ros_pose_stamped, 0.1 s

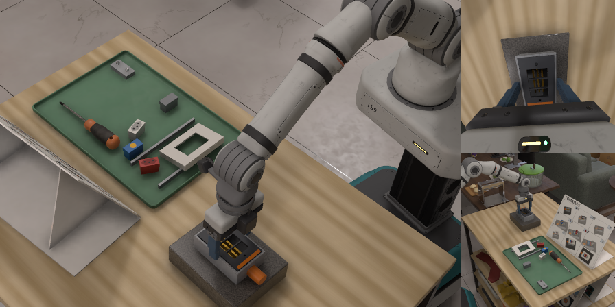R 707 92 101, 0 -1 -100, -99 -12 0, 76. Camera 1292 722 1320, -44 -49 -75, -79 61 6
pose: {position: {x: 0.7071, y: 0.0916, z: 0.1006}, orientation: {x: 0.748, y: -0.663, z: 0.004, w: 0.004}}
gripper: {position: 0.0756}

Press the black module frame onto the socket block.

pose: {position: {x: 0.7064, y: 0.0920, z: 0.1003}, orientation: {x: 0.748, y: -0.663, z: 0.005, w: 0.005}}
gripper: {position: 0.0816}
